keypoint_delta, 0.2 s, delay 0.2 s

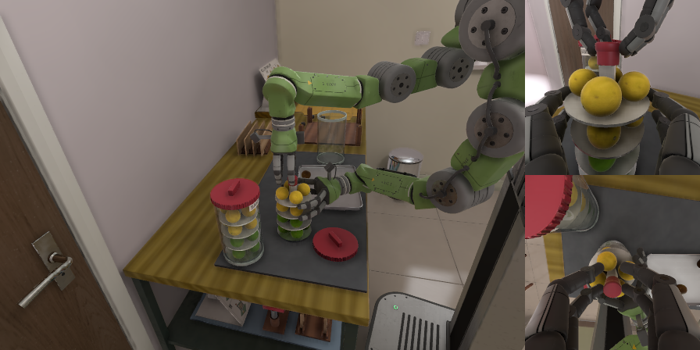R 33 424 722, 0 100 -1, 14 1 99, 21, tips 18 -19 146, 18 18 146, -18 21 146, -18 -21 147. L 49 505 725, -95 3 -31, -31 0 95, 100, tips 19 51 147, 18 -65 145, -18 -71 147, -18 71 147. Base. Camera 632, -4 50 87, 100 8 0

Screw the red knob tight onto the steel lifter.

R509501511488499532510499472t500516494i500476490m500472487r500528487 L500501500505499485495499515t500484499i500522503m500500500r500499500
